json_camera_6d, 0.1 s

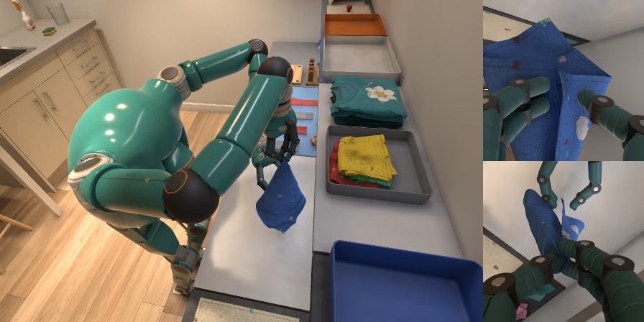R 111 -14 718, 18 70 69, 78 -53 33, 0, tips 0 -7 144, 12 2 147, -12 3 146. L 120 85 863, 38 86 -35, 92 -32 22, 26, tips 0 22 145, 12 -21 146, -12 -21 147. Base. Camera 877, -7 -70 -71
{"right": {"position": [0.111, -0.014, 0.718], "rotation": [-0.596, -0.482, 0.642, 0.783, -0.527, 0.332], "gripper": 0.000, "thumb": [0.000, -0.007, 0.144], "index": [0.012, 0.002, 0.147], "middle": [-0.012, 0.003, 0.146]}, "left": {"position": [0.120, 0.085, 0.863], "rotation": [-0.080, 0.405, 0.911, 0.920, -0.321, 0.224], "gripper": 0.026, "thumb": [0.000, 0.022, 0.145], "index": [0.012, -0.021, 0.146], "middle": [-0.012, -0.021, 0.147]}, "base": [0.000, 0.000, 0.000]}

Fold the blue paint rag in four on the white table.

{"right": {"position": [0.111, -0.014, 0.718], "rotation": [-0.596, -0.482, 0.642, 0.783, -0.526, 0.331], "gripper": 0.001, "thumb": [0.000, 0.020, 0.127], "index": [0.012, -0.022, 0.132], "middle": [-0.012, -0.019, 0.133]}, "left": {"position": [0.131, 0.087, 0.861], "rotation": [-0.066, 0.449, 0.891, 0.921, -0.317, 0.227], "gripper": 0.026, "thumb": [0.000, 0.022, 0.145], "index": [0.012, -0.021, 0.147], "middle": [-0.012, -0.021, 0.147]}, "base": [0.000, 0.000, 0.000]}
